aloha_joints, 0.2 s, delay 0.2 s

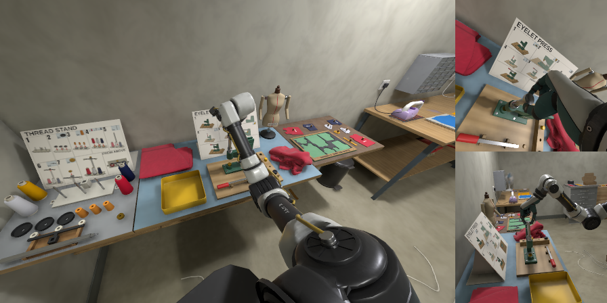R joints 42 26 95 12 -101 20, 562 -418 261, 1 1 -100, 91 -41 0, 11, tips 16 28 124, 15 65 125, 6 45 63, -10 43 56, -22 42 51. Torso joints 365. Base. Head -35 39. Camera 75 -54 676, 62 -44 -65, -57 -82 1
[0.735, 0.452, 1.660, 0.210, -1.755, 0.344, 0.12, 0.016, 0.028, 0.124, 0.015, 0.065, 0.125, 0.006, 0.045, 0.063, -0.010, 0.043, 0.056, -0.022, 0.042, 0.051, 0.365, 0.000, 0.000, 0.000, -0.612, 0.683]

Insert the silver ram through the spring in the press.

[0.636, 0.447, 1.649, 0.204, -1.647, 0.365, 0.00, 0.017, 0.045, 0.119, 0.018, 0.047, 0.119, 0.006, 0.044, 0.063, -0.010, 0.043, 0.056, -0.021, 0.041, 0.051, 0.365, 0.000, 0.000, 0.000, -0.612, 0.683]
